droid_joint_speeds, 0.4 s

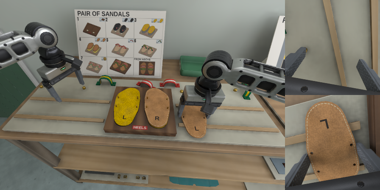R joints 71 44 -79 108 76 -92 63, 417 -169 29, 0 0 -100, 1 100 0, 91. L joints 75 54 -74 90 81 -94 98, 481 308 67, -1 0 -100, -90 44 1, 102. Torso joints 352. Base. Head 3 46. Camera 120 4 427, 69 4 -72, 5 -100 0

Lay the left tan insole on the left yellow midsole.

[0.18, -0.12, 0.12, 0.02, 0.18, -0.22, 0.11, 0.21, 0.00, 0.00, 0.00, 0.00, 0.00, 0.00, 0.00, 0.07, 0.000, 0.000, 0.000, 0.000, 0.00, 0.00]
